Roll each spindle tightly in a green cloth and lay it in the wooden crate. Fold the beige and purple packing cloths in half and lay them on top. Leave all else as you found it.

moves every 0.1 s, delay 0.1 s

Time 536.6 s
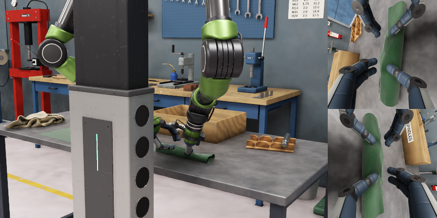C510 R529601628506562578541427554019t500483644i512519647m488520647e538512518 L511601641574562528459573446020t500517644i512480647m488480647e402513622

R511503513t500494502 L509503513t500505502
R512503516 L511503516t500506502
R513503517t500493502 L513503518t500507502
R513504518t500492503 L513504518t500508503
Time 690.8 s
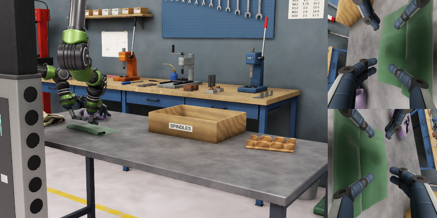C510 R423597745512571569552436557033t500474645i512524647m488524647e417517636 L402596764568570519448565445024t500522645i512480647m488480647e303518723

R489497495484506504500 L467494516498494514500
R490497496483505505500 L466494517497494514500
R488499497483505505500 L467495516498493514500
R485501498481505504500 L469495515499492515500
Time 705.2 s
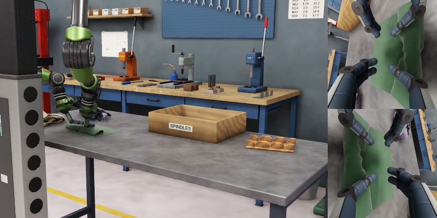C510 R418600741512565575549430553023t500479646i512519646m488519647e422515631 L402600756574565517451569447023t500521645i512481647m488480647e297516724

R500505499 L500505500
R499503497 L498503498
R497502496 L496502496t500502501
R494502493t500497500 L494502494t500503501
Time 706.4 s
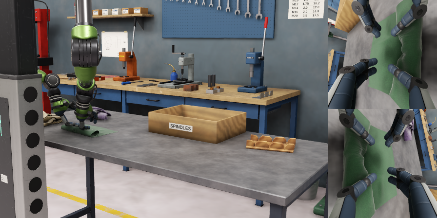C510 R413602735512566575549431553023t500479645i512519646m488519647e430513628 L397602751574565517451569447022t500521645i512481647m488480647e291514726

R490499488 L488499488
R491499490 L490499490
R493500492t500499500 L492500492
R496500495 L495500495t500502500
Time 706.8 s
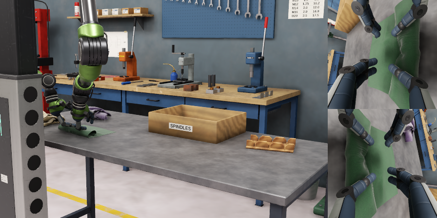C510 R410601731512565575549431553025t500477646i512519646m488519647e437511628 L393601747574565517451569447024t500522646i512481647m488480647e287512729

Lt500501500
Rt500500501
Lt500501500
hold
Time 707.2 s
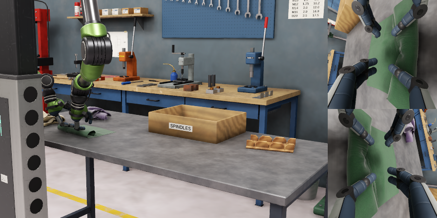C510 R409601730512565575549431553024t500478646i512519646m488519647e440511628 L392601745574565517451569447024t500522646i512481647m488480647e286511730

Lt500501500
Rt500500499 Lt500501500
R500498500t500492499i500508500m500508500 L499498500t500509500i500492500m500492500
R500494500t500491499 L499494500t500511500
R500491499499500501500t500490499i500506500 L499491500499500501500t500511500
R499489498496499503500t500493500 L498490499496500503500t500508500
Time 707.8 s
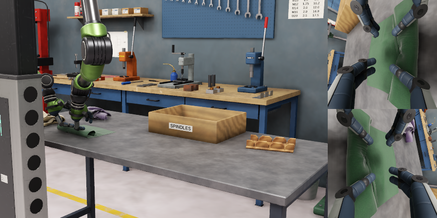C510 R409601730512565575549431553033t500474645i512524647m488524647e440511628 L392601745574565517451569447033t500526645i512476647m488476647e285511730

R499490498492498507500t500498500m500501500 L498490498492499507500t500504500m500499500
R498493497488497510500t500502500 L497493498488497510500t500498500
R498496497485497513500t500503500 L497495498485496512500t500495500
R497497497484496514500t500503500 L496497498484496514500
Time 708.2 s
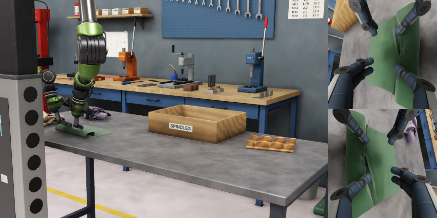C510 R408598729507571570552438558041t500469645i512527647m488527647e434511625 L391598745569571513448562442043t500533645i512473647m488473647e286511727

R497498497483496515500 L496498498483497514500
R497498497483496515500 L496499498483497514500
R498499497484496514500 L496499498483496514500
R498499497485497513500 L496499498484496513500
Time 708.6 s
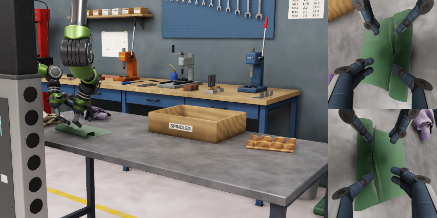C510 R407598727492583556558458570038t500472645i512527647m488527647e420513628 L389597744557582502442542430038t500528645i512473647m488473647e294514722

R498500497487497511500 L496499498486497512500
R499499498489498509500 L497500499489498509500
R499500498492498507500 L498500499493499506500
hold
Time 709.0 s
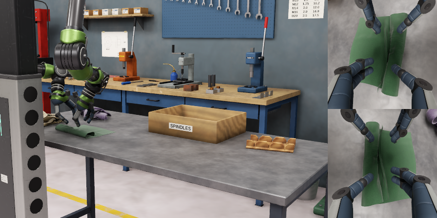C510 R406597726479588542559477577038t500472645i512527647m488527647e415517636 L388597743546588490441522422038t500528645i512473647m488473647e301517722

hold
L500500500499500501500
hold
hold
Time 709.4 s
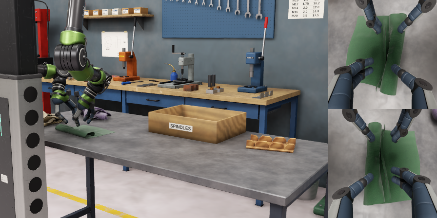C510 R406598726475589538559483579038t500472645i512527647m488527647e414518638 L388597743543589487441518421038t500528645i512473647m488473647e303518722

hold
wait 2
R499504499499500500500 L498504499
R498508498498500501500 L498508498499500501500
R498512498 L497512498498500502500
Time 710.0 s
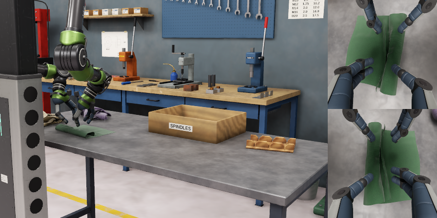C510 R406598726476589538559483579038t500472645i512527647m488527647e414518638 L388598743543589487441517421038t500528645i512473647m488473647e304518722

R499513499498500502500 L499513499
R500511499 L499512499498500501500
R500508500 L500509500
R500505500
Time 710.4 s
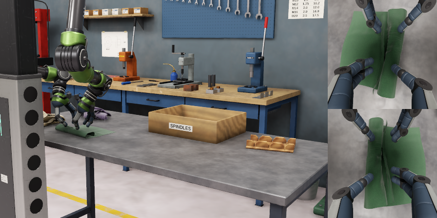C510 R405601725474590536560485579038t500472645i512527647m488527647e414519640 L387601742542590485440515421038t500528645i512473647m488473647e305519723

R500503500 L500503500
R500503500t500500501
hold
Lt500500501
